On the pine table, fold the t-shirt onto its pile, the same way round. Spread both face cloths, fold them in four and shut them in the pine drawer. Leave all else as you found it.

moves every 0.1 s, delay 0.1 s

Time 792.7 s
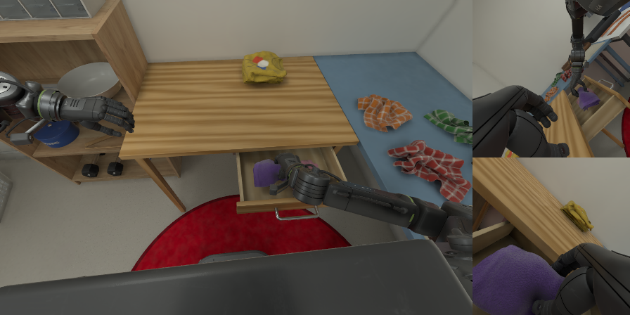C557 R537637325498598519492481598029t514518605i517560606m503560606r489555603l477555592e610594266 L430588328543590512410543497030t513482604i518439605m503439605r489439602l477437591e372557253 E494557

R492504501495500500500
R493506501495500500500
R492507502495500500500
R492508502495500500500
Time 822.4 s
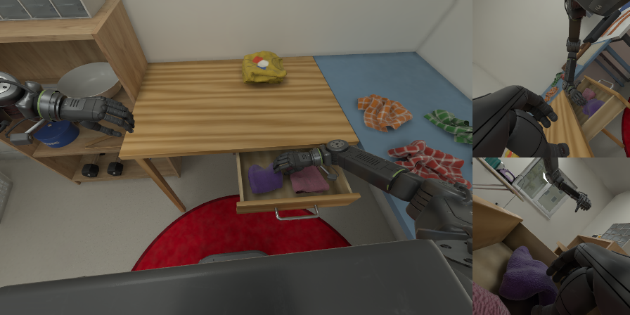C557 R543653332444583496418444495042t513512604i518567605m503566606r490567603l477569592e605593278 L430588327543590512410543497030t513482604i518439605m503439605r489439602l477437591e372557253 E494557

R496507499
R496507499
R495506499
R495505499
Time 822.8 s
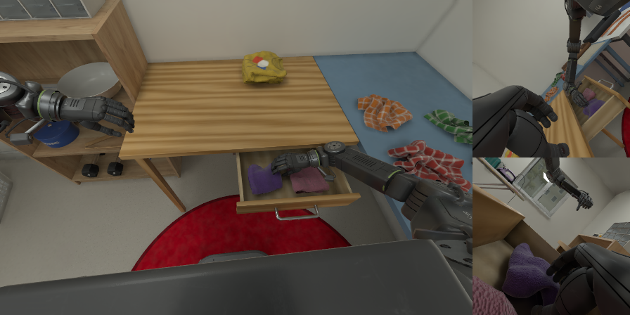C557 R542655332444583496417444495042t513512604i518567605m503566606r490567603l477569592e604594278 L430588327543590512410543497030t513482604i518439605m503439605r489439602l477437591e372557253 E494557

R494505499
R495504499
R495503499
R497502499
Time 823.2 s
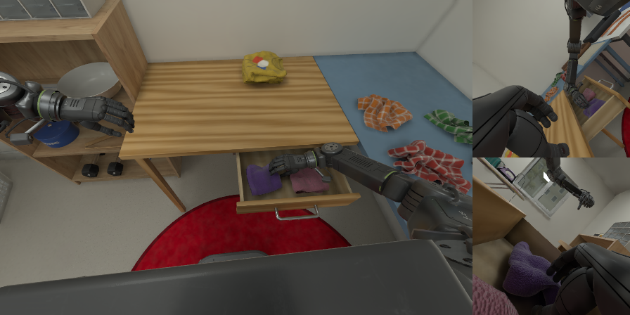C557 R540657331444583496417444495042t513512604i518567605m503566606r490567603l477569592e603595278 L430588327543590512410543497030t513482604i518439605m503439605r489439602l477437591e372557253 E494557

hold
hold
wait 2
R499502499t500505500i500495500m500494500r500495500l500495500
R498503499
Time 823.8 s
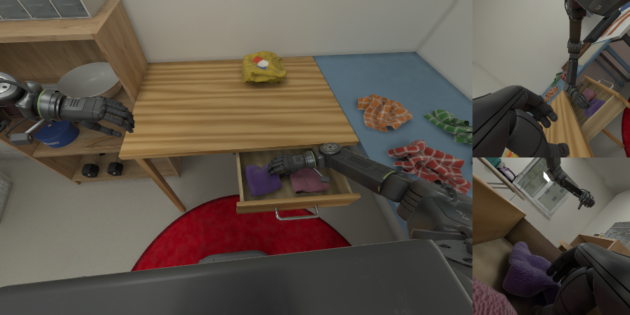C557 R539657331444583496417444495042t513512604i518567605m503566606r490567603l477569592e602596278 L430588327543590512410543497030t513482604i518439605m503439605r489439602l477437591e372557253 E494557

R497503499i500495500m500494500r500494500l500495500
R497503500t500504500i500495500m500494500r500494500l500495500
R497503500t500504500i500495500m500494500r500494500l500495500
R498503499i500495500m500494499r500494500l500495500
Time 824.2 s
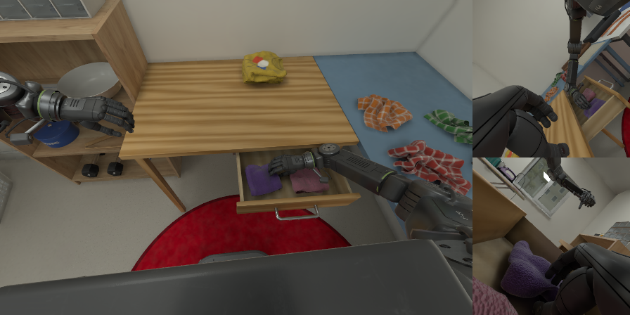C557 R538658331444583496417444495031t513517604i518561605m503560606r490561603l477563592e602596278 L430588327543590512410543497030t513482604i518439605m503439605r489439602l477437591e372557253 E494557

R497503499t500504500i500495500m500494499r500494500l500495500
R497503499i500495500m500494499r500494500l500495500
R497502499t500504500i500495500m500495500r500494499l500495500
R497502499t500504500i500495500m500495500r500494499l500495500
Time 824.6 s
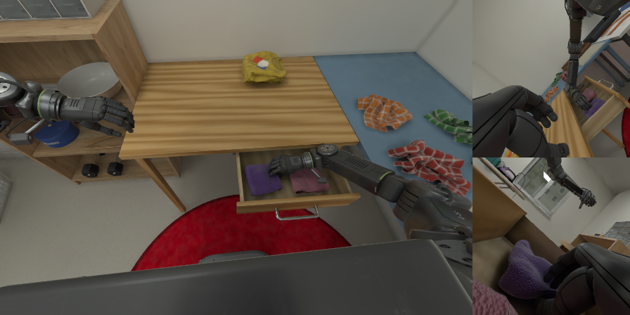C557 R537658331444583496417444494020t513521604i517555605m503553605r490553603l477557592e601597279 L430588327543590512410543497030t513482604i518439605m503439605r489439602l477437591e372557253 E494557

R497502499t500504500i500494500m500495500l500495500
R497502499t500504500i500494500l500495500
R497502499t500504500
R497502499t500505500
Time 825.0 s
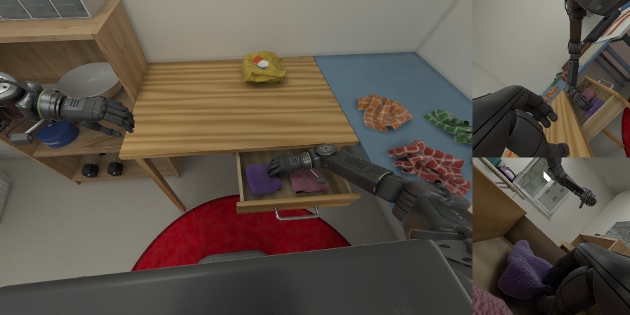C557 R536658331444583496418444494012t513525605i518549606m503549606r490548602l477550592e601597279 L430588328543590512410543497030t513482604i518439605m503439605r489439602l477437591e372557253 E494557

Rt500506500
Rt500505500i500497499r500499500l500499500
Rt500507498i500493498m500497499r500493500l500494500
Rt501513495i500490497m500495498r500492500l500493500
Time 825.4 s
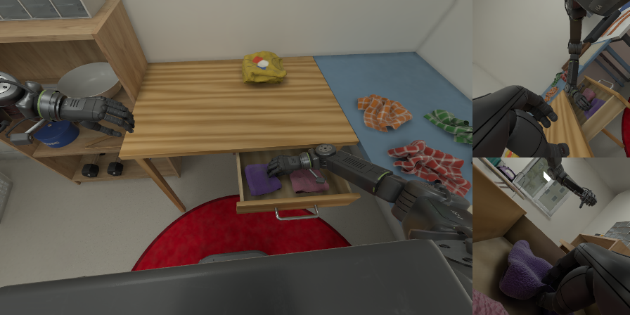C557 R535658331444583496417444495009t513527605i518549606m503549606r490547602l477549592e601597279 L430588328543590512410543497030t513482604i518439605m503439605r489439602l477437591e372557253 E494557

Rt501515495i499489497m501494498
hold
Rt501514495
Rt501513495m500495498l500499500
Rt501511497i500492497
Rt500508498i500493498m500496499l500499500
Rt500508498i500494498r500497499
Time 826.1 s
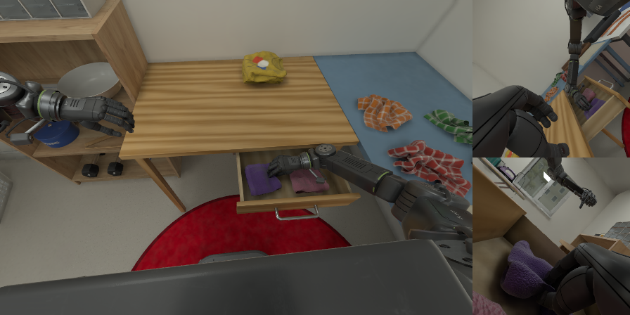C557 R535658331444583496418444494006t513528605i518546606m503547606r489542603l477541592e601597279 L430588328543590512410543497030t513482604i518439605m503439605r489439602l477437591e372557253 E494557

Rt500507498m500497499l500499500
Rt500506498i499495498r500496499
R500501499t500505499m500497499
R500500499t500505499i500496499
R500498499500501499500t500504499i500496499
R500496499500501498500
R500494499
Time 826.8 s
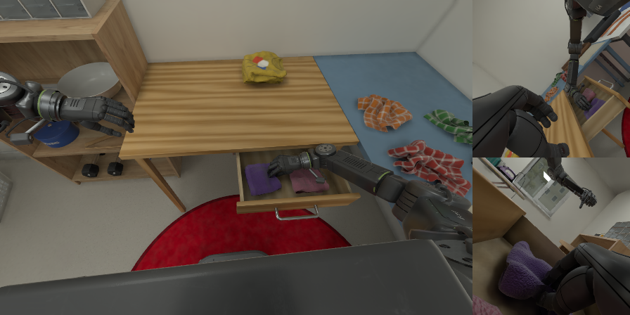C557 R535658331444583496417444494006t513527605i518546606m503546606r489541603l477540592e601597279 L430588328543590512410543497030t513482604i518439605m503439605r489439602l477437591e372557253 E494557

R499493499500500498500
R499492499500500498500m500499500
R499492499500500498500
R499492498500500498500t500504499
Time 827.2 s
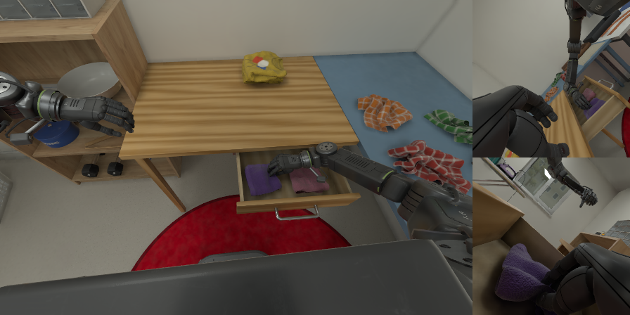C557 R535655331446584497416446495006t513527605i518545606m503546606r489539602l477540592e603595278 L430588327543590512410543497030t513482604i518439605m503439605r489439602l477437591e372557253 E494557

R498492498500500498500
R498492498500500498500
R497493499500500498500
R497493498500500498500
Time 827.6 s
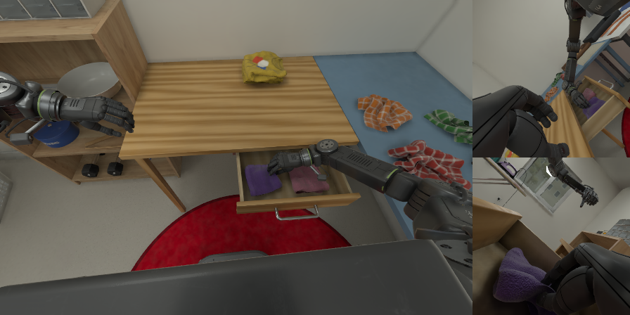C557 R534653331448585497415448495006t513527605i518545606m503546606r489539602l477540592e605593278 L430588327543590512410543497030t513482604i518439605m503439605r489439602l477437591e372557253 E494557

R497493498500500498500e505491503
R497492498501500498500
R497492499
R496493498500500498500
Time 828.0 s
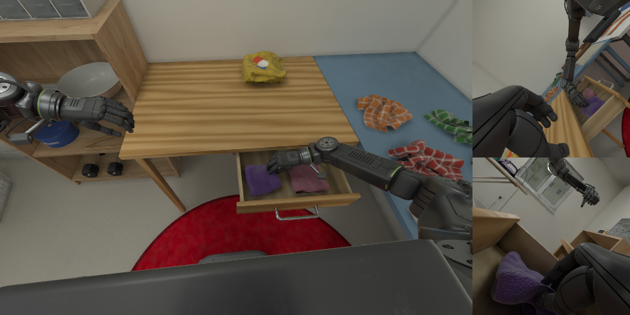C557 R533650330450587497413450495006t513527605i518545606m503546606r489539602l477540592e606591278 L430588327543590512410543497030t513482604i518439605m503439605r489439602l477437591e372557253 E494557

R495493499
R495493498500500498500
R495493498
R495493498500500498500
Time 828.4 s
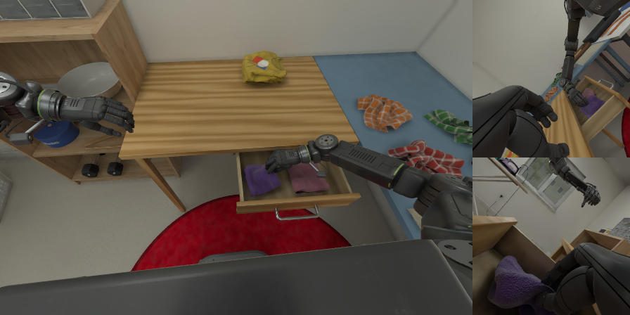C557 R532647330452588497412452495006t513527605i518545606m503546606r489539602l477540592e607589279 L430588327543590512410543497030t513482604i518439605m503439605r489439602l477437591e372557253 E494557

R495493498
R494494498500500498500
R493494498
R493494498501500498500
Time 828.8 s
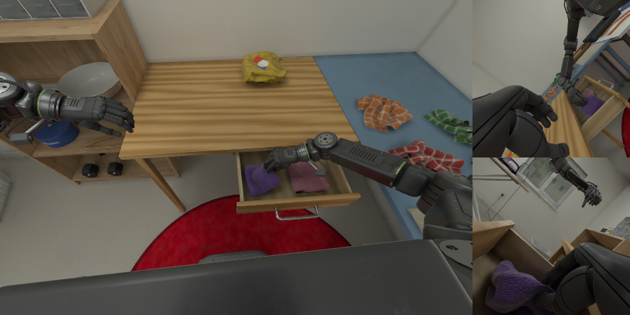C557 R530645330454589497411454495006t513527605i518545606m503546606r489539602l477540592e608588279 L430588327543590512410543497030t513482604i518439605m503439605r489439602l477437591e372557253 E494557

R494494498
R494495498
R495496498500500499500
R496497499
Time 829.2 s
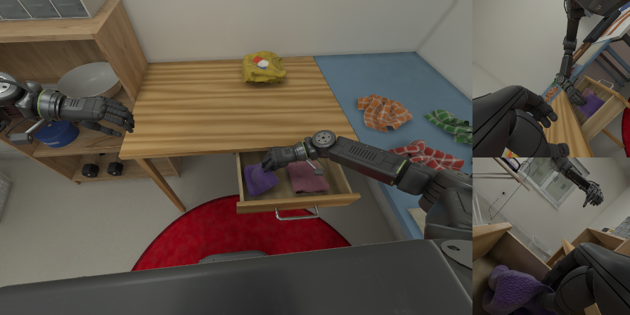C557 R528643329456590498411456495006t513527605i518545606m503546606r489539602l477540592e608587279 L430588327543590512410543497030t513482604i518439605m503439605r489439602l477437591e372557253 E494557

R498498499
hold
hold
hold
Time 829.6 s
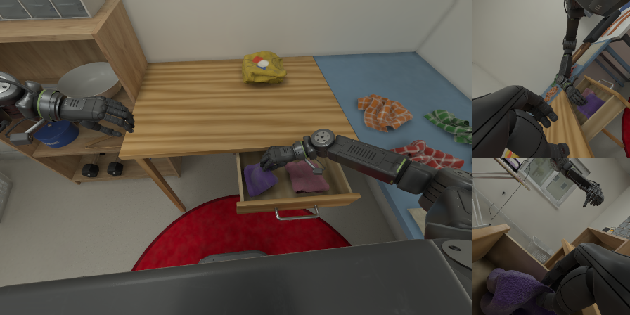C557 R527642329456590497410456495006t513527605i518545606m503546606r489539602l477540592e608586280 L430588327543590512410543497030t513482604i518439605m503439605r489439602l477437591e372557253 E494557

hold
Rt500508498i499495498m500498499
Rt501513496i499493497m500497498
Rt501519494i499490496m500495498
hold
hold
Ri499489496
Rm501495498
Rt501517494
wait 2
R500500499500500499500
R499498499
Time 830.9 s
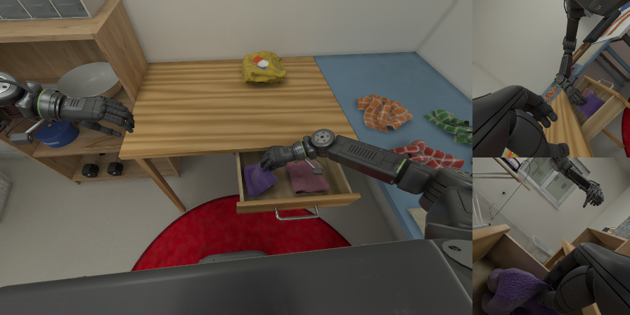C557 R527642329456590497410456495003t513529605i517545606m503544606r489539602l477540592e608586280 L430588327543590512410543497030t513482604i518439605m503439605r489439602l477437591e372557253 E494557

R498496498501499498500
R497494498501499497500
R496493498501500496500
R495491497500500496500
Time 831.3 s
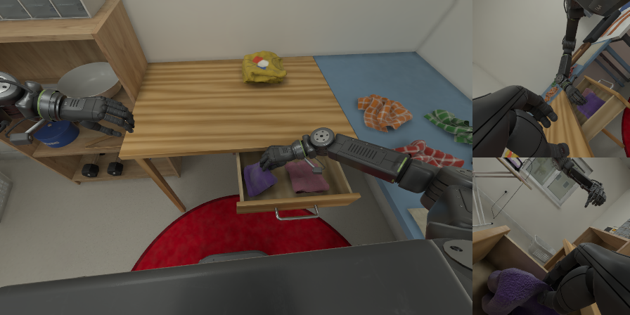C557 R526641329459591497409459494003t513529605i517545606m503544606r489539602l477540592e608585280 L430588327543590512410543497030t513482604i518439605m503439605r489439602l477437591e372557253 E494557

R495490496500500496500
R495489497500500496500
R495490497501500496500
R495489497501499496500
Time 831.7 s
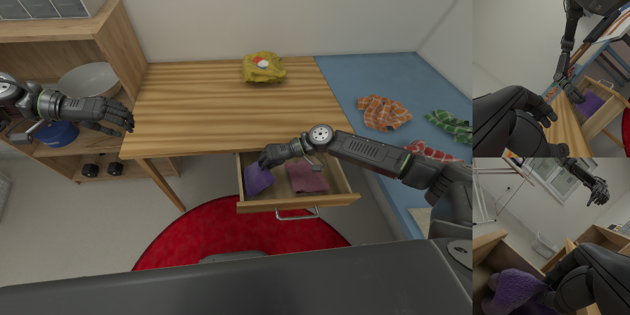C557 R525637328463593498407463494003t513529605i517545606m503544606r489538602l477540592e609583281 L430588327543590512410543497030t513482604i518439605m503439605r489439602l477437591e372557253 E494557

R495490497501499496500
R495489497500499496500i499489496e501488507
R496489497500500496500
R496489497500500497500
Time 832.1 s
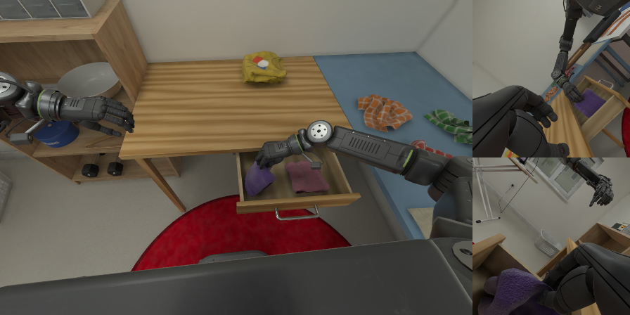C557 R523634327467595498406467493003t513529605i517545606m503544606r489538602l477540592e610580283 L430588327543590512410543497030t513482604i518439605m503439605r489439602l477437591e372557253 E494557

R497489497500500497500t502518494
R497490497500500497500i500489496
R497489497501500497500m500495498
R497489497501500497500
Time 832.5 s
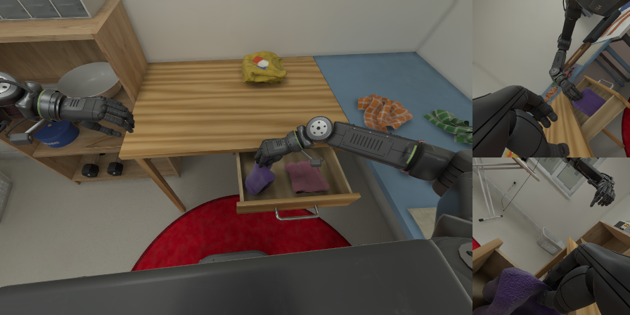C557 R522630327471596498405471493002t513529605i517545606m503544606r489538602l477540592e610577284 L430588327543590512410543497030t513482604i518439605m503439605r489439602l477437591e372557253 E494557

R497489497501500497500i499488495
R497489497500500497500t501519493
R497489497500500497500
R497489497500500497500
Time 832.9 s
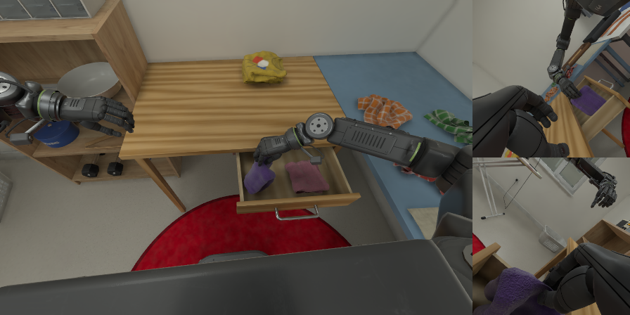C557 R521626326474597499404474493002t512529605i516545606m503543606r489538602l477540592e610575285 L430588327543590512410543497030t513482604i518439605m503439605r489439602l477437591e372557253 E494557

R498489497500500497500
R498489497
R498489497500500498500
R498489498500500498500
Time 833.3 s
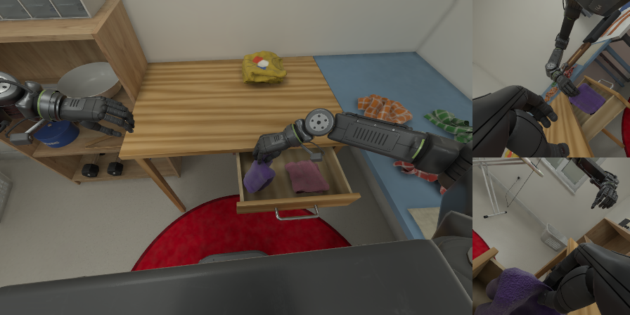C557 R520622325478597498403477493002t512529605i516545606m503543606r489538602l477540592e610573286 L430588327543590512410543497030t513482604i518439605m503439605r489439602l477437591e372557253 E494557

R499489498500500498500
R499491498500500498500
R499493498
R500495498
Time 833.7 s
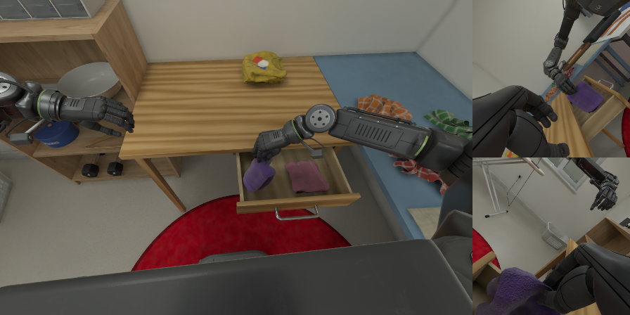C557 R520619325480598498402480493002t512529605i516545606m503543606r489538602l477540592e610571287 L430588327543590512410543497030t513482604i518439605m503439605r489439602l477437591e372557253 E494557

hold
hold
hold
hold
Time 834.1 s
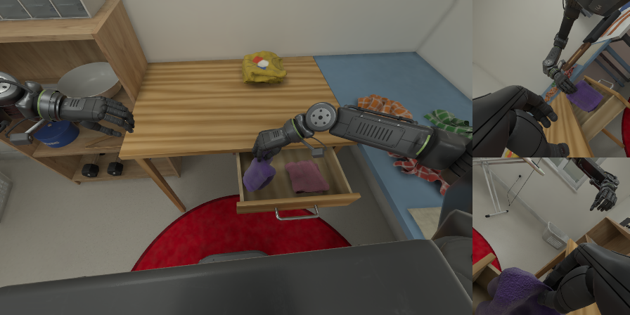C557 R519618325480598498402480493002t512529605i516545606m503543606r489538602l477540592e611571287 L430588327543590512410543497030t513482604i518439605m503439605r489439602l477437591e372557253 E494557

hold
R500498499
R500496499
R500492500
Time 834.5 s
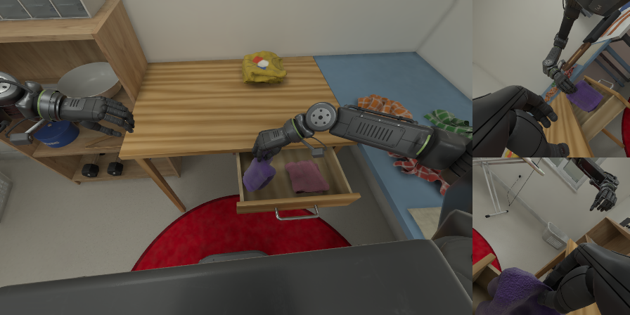C557 R519618325480598498402480493002t512529605i516545606m503543606r489538602l477540592e611571287 L430588327543590512410543497030t513482604i518439605m503439605r489439602l477437591e372557253 E494557

R499489499
R498486499
R498484499
R497484499
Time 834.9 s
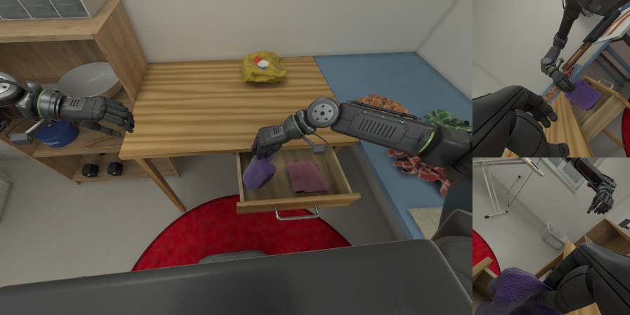C557 R519614325480598499402480493002t512529605i516545606m503543606r489538602l477540592e611569287 L430588327543590512410543497030t513482604i518439605m503439605r489439602l477437591e372557253 E494557

R496485499
R495488499501500500500
R494490499e497493506
R493492498
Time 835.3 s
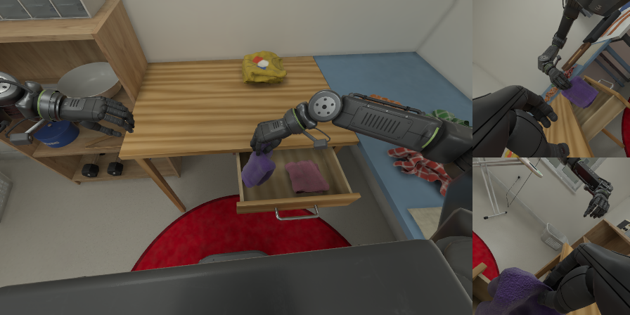C557 R517609325480598499402480493002t512529605i516545606m503543606r489538602l477540592e610568288 L430588327543590512410543497030t513482604i518439605m503439605r489439602l477437591e372557253 E494557

R491493498
R489495498
R487495497
R485496497
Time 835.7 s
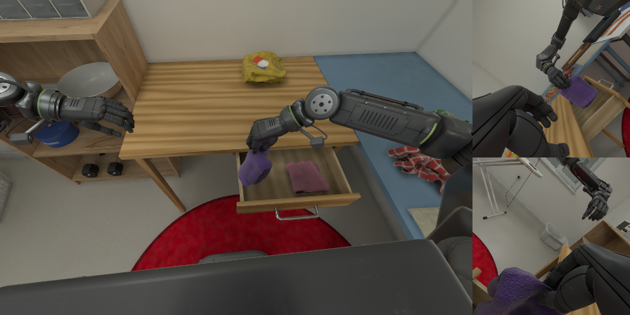C557 R514606324481598499402481493002t512529605i516545606m503543606r489538602l477540592e609567290 L430588327543590512410543497030t513482604i518439605m503439605r489439602l477437591e372557253 E494557

R483496497
R482497497
R481498497
R482498497
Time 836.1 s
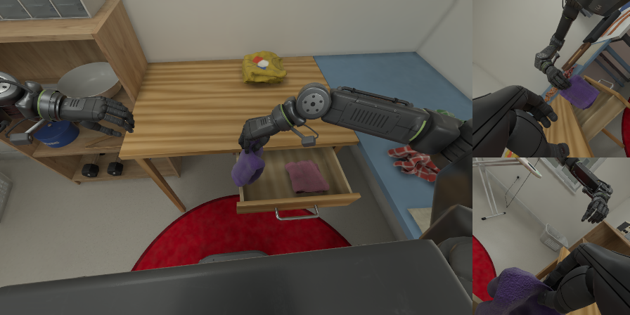C557 R510605324481598499402481493002t512529605i516545606m503543606r489538602l477540592e606567294 L430588327543590512410543497030t513482604i518439605m503439605r489439602l477437591e372557253 E494557

R482499497
R483500497
R483501497
R483502497500500501500
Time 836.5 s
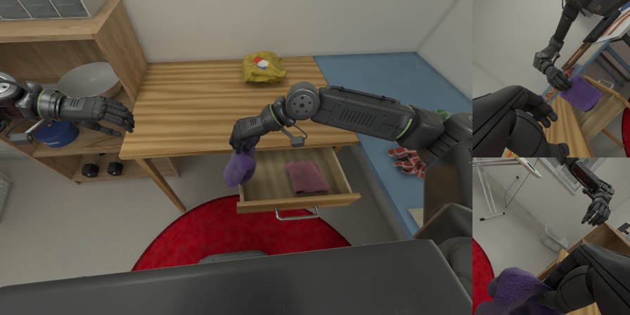C557 R503605323481598499402481493002t512529605i516545606m503543606r489538602l477540592e602568297 L430588327543590512410543497030t513482604i518439605m503439605r489439602l477437591e372557253 E494557

R483503497
R482504497500500502500e487500510
R482505497
R483505498500500502500
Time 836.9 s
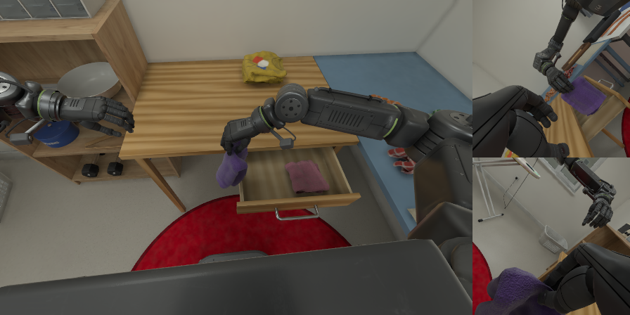C557 R497605323479598499402479493002t512529605i516545606m503543606r489538602l477540592e598569300 L430588327543590512410543497030t513482604i518439605m503439605r489439602l477437591e372557253 E494557

R484506497500500502500
R485507497500500502500
R487507497500500502500
R490507498500500502500
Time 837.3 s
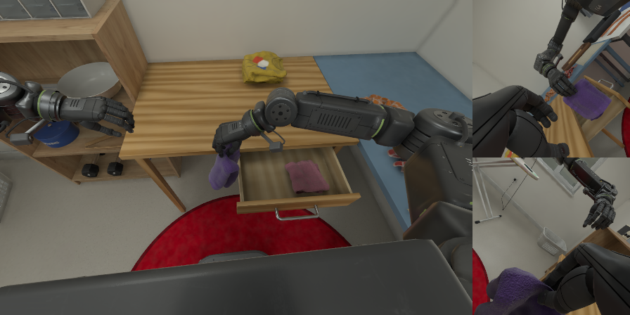C557 R491607322478597499403478493002t512529605i516545606m503543606r489538602l477540592e594570303 L430588327543590512410543497030t513482604i518439605m503439605r489439602l477437591e372557253 E494557

R492508499500500503500
R494509499
R496511499500500503500
R496513498500500503500
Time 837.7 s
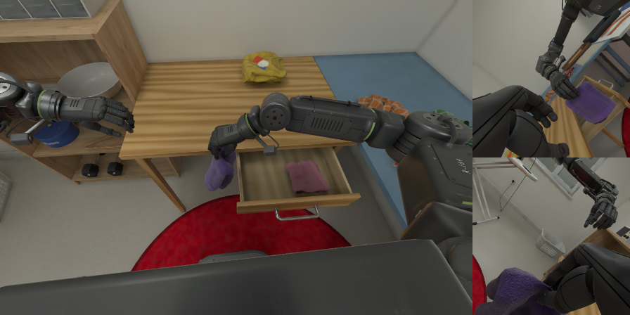C557 R488610322475597499403475493002t512529605i516545606m503543606r489538602l477540592e592572304 L430588327543590512410543497030t513482604i518439605m503439605r489439602l477437591e372557253 E494557

R497515498500501503500
R498517499500500503500
R498519499500500503500
R498519499500500504500
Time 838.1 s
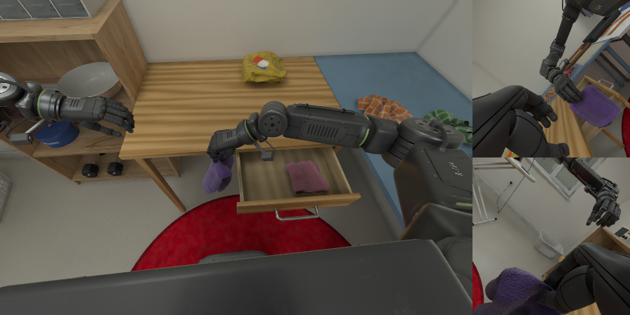C557 R487615322472596498404472493002t512529605i516545606m503543606r489538602l477540592e592575303 L430588327543590512410543497030t513482604i518439605m503439605r489439602l477437591e372557253 E494557

R499520499500500504500
R500519499500500504500
R501519499500500504500
R502518499500500504500
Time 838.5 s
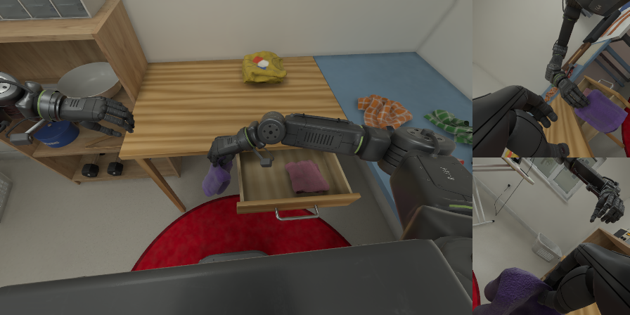C557 R486621322468595498406468493002t512529605i516545606m503544606r489538602l477540592e591580301 L430588327543590512410543497030t513482604i518439605m503439605r489439602l477437591e372557253 E494557

R502518500500501504500
R503517500500501504500m501495497
R504517500500500505500
R506517500500500505500
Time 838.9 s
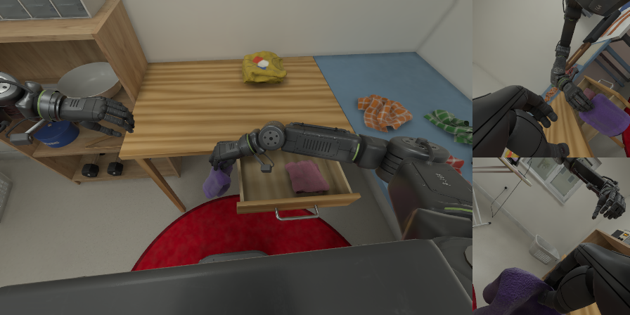C557 R486626322463593498407463494002t512530605i516545606m503544606r489538602l477540592e591584299 L430588327543590512410543497030t513482604i518439605m503439605r489439602l477437591e372557253 E494557

R507517499500500505500
R507517500500500505500
R507516500499500505500
R508515500499500505500
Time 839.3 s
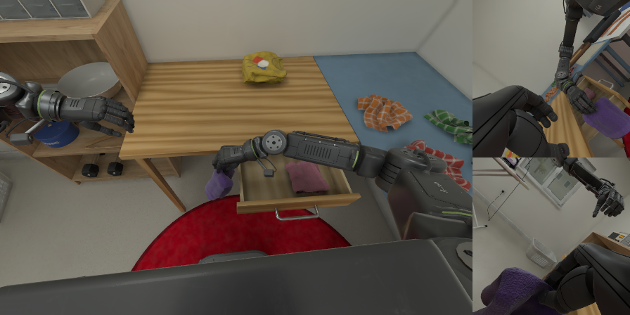C557 R488632322458591498409458494002t512530605i516545606m503544606r489538602l477540592e592589295 L430588327543590512410543497030t513482604i518439605m503439605r489439602l477437591e372557253 E494557

R510514500500500505500e504510489
R512513500500500505500e505509488
R513513500500500505500e506509488
R512511500500500505500e505509488
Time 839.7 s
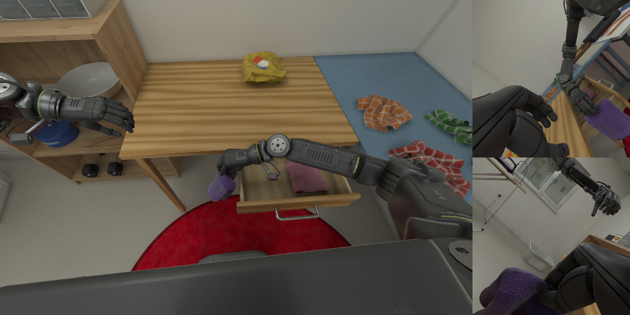C557 R490635322454589497412454494002t512530605i516545606m503544606r489538602l477540592e593593291 L430588327543590512410543497030t513482604i518439605m503439605r489439602l477437591e372557253 E494557

R511510501500500505500e504508489
R509507501
R507506500499500503500
R505503500
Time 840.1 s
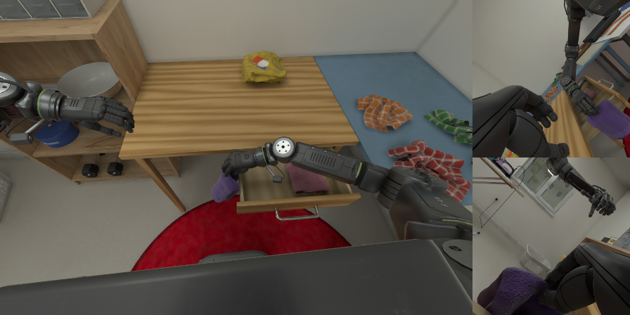C557 R494639323449586497414449494002t512530605i516545606m503544606r489538602l477540592e595596287 L430588327543590512410543497030t513482604i518439605m503439605r489439602l477437591e372557253 E494557

hold
hold
hold
hold
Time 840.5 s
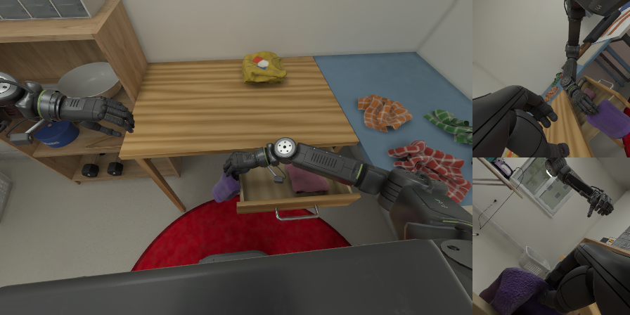C557 R495639323448585496415448494002t512530605i516545606m503544606r489538602l477540592e595597286 L430588327543590512410543497030t513482604i518439605m503439605r489439602l477437591e372557253 E494557

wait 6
R502501499
R503502499
R504502499
R506502500500500501500
R508502500500500502500
